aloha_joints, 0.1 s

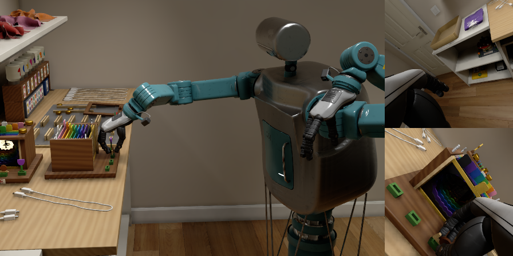R joints 93 30 -73 88 38 -92 59, 670 -205 52, 3 -20 -98, 97 -21 7, 13, tips 14 33 125, 23 61 125, 6 61 126. L joints 92 123 -32 130 104 -91 39, 297 469 246, 0 0 -100, -91 -42 0, 96, tips 15 12 123, 21 -106 124, 4 -106 125. Torso joints 178. Base. Camera 928 1443 638, -30 -91 -30, -95 31 1
[1.599, 2.146, -0.564, 2.262, 1.811, -1.586, 0.680, 1.00, 0.015, 0.012, 0.123, 0.021, -0.106, 0.124, 0.004, -0.106, 0.125, 1.630, 0.530, -1.267, 1.542, 0.669, -1.606, 1.037, 0.14, 0.014, 0.033, 0.125, 0.023, 0.061, 0.125, 0.006, 0.061, 0.126, 0.178, 0.000, 0.000, 0.000]

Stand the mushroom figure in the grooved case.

[1.600, 2.147, -0.565, 2.263, 1.812, -1.586, 0.680, 1.00, 0.015, 0.012, 0.123, 0.021, -0.106, 0.124, 0.004, -0.106, 0.125, 1.650, 0.529, -1.254, 1.543, 0.683, -1.626, 1.024, 0.14, 0.015, 0.032, 0.125, 0.023, 0.061, 0.126, 0.006, 0.061, 0.126, 0.178, 0.000, 0.000, 0.000]
